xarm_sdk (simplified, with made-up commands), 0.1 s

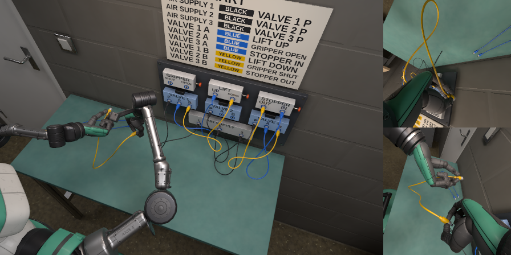R 537 -188 268, -22 -18 -96, 48 83 -27, 1, tips 17 35 106, 18 57 107, 7 45 63, -10 43 56, -22 41 51. L 571 -42 290, 100 1 0, -1 59 81, 3, tips 15 -36 124, 25 -55 127, 6 -53 125, -10 -43 56, -22 -42 51. Base. Camera 61 -588 1104, 56 21 -80, 34 -94 -1
right.set_servo_cartesian([537.4, -188.3, 267.6, -164.2, -5.7, 148.5])
right.set_gripper_position(11)
right.move_thumb(17.4, 35.0, 105.5)
right.move_index(18.5, 57.3, 107.3)
right.move_middle(6.8, 45.2, 63.0)
right.move_ring(-10.1, 42.6, 56.0)
right.move_little(-21.8, 41.4, 50.7)
left.set_servo_cartesian([571.3, -42.2, 289.6, 89.7, 36.3, 90.2])
left.set_gripper_position(22)
left.move_thumb(15.3, -36.2, 124.4)
left.move_index(25.1, -54.6, 126.6)
left.move_middle(6.1, -52.8, 125.4)
left.move_ring(-10.0, -43.1, 55.7)
left.move_little(-21.9, -41.8, 51.0)
base.move(0.0, 0.0, 0.0)

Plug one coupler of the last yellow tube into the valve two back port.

right.set_servo_cartesian([528.6, -202.3, 291.4, -162.2, -6.4, 149.8])
right.set_gripper_position(0)
right.move_thumb(18.5, 43.6, 101.4)
right.move_index(19.8, 49.7, 103.5)
right.move_middle(6.8, 44.4, 62.7)
right.move_ring(-10.6, 42.1, 56.6)
right.move_little(-21.4, 41.4, 50.6)
left.set_servo_cartesian([571.4, -42.5, 288.8, 89.8, 36.2, 90.2])
left.set_gripper_position(0)
left.move_thumb(16.2, -46.3, 121.2)
left.move_index(22.6, -45.5, 123.5)
left.move_middle(5.9, -48.7, 123.3)
left.move_ring(-10.1, -43.3, 55.4)
left.move_little(-21.2, -41.0, 50.9)
